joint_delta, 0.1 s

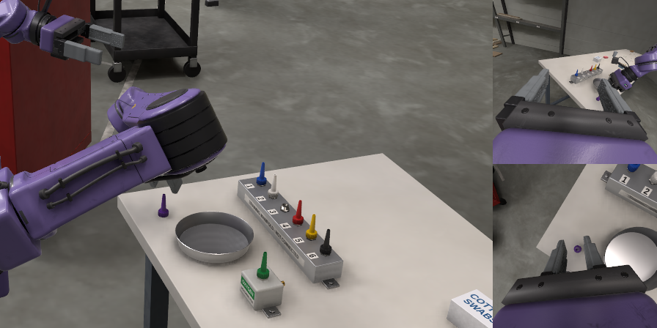R joints 117 12 67 108 66 55 48, 461 104 71, 40 35 -85, 66 -75 1, 34. L joints 112 124 78 129 -19 -47 131, 427 358 241, 74 -67 -10, -67 -74 0, 94. Torso joints 652. Camera -22 -1131 819, 41 78 -47, 90 -43 8

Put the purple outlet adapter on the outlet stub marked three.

R496498496500494497506500
